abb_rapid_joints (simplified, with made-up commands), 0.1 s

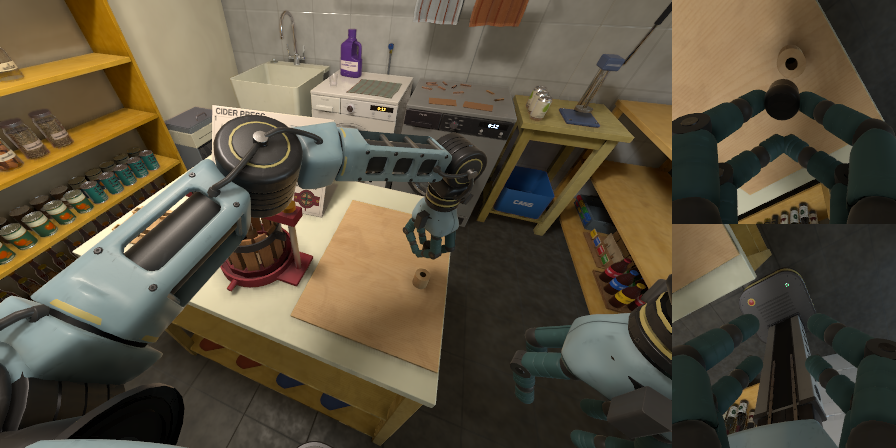R joints 125 59 -94 142 -58 93 17, 272 -163 1116, -1 0 -100, -43 -90 0, 34, tips 19 -25 131, 19 25 131, -19 25 131, -19 -26 131. L joints 102 0 -112 58 -69 78 -74, 544 -17 992, 1 0 -100, -62 -79 -1, 18, tips 18 16 130, 19 -19 131, -19 -5 126, -19 5 126. Torso joints 728. Base. Head 21 44. Camera 130 27 1432, 66 26 -70, 36 -93 0
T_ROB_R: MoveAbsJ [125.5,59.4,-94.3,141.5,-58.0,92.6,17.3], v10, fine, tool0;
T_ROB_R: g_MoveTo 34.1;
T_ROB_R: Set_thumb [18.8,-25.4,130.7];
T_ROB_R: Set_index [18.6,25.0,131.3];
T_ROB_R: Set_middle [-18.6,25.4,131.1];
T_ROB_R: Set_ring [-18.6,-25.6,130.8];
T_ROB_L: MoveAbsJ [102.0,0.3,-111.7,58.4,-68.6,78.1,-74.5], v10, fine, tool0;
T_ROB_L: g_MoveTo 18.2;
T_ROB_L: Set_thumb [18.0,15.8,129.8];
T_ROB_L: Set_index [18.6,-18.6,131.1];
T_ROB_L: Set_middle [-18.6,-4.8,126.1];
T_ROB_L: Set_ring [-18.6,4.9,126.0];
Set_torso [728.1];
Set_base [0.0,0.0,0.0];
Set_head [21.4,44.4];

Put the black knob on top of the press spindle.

T_ROB_R: MoveAbsJ [125.5,59.2,-94.3,141.4,-58.0,92.5,17.4], v10, fine, tool0;
T_ROB_R: g_MoveTo 34.3;
T_ROB_R: Set_thumb [18.9,-25.4,130.7];
T_ROB_R: Set_index [18.6,25.2,130.6];
T_ROB_R: Set_middle [-18.6,25.9,131.0];
T_ROB_R: Set_ring [-18.6,-25.7,130.8];
T_ROB_L: MoveAbsJ [108.0,11.7,-110.4,68.1,-67.4,82.2,-77.0], v500, fine, tool0;
T_ROB_L: g_MoveTo 3.7;
T_ROB_L: Set_thumb [18.6,-12.1,114.7];
T_ROB_L: Set_index [18.6,23.4,104.1];
T_ROB_L: Set_middle [-18.6,20.8,107.1];
T_ROB_L: Set_ring [-18.6,-20.8,107.9];
Set_base [-0.1,0.0,0.0];
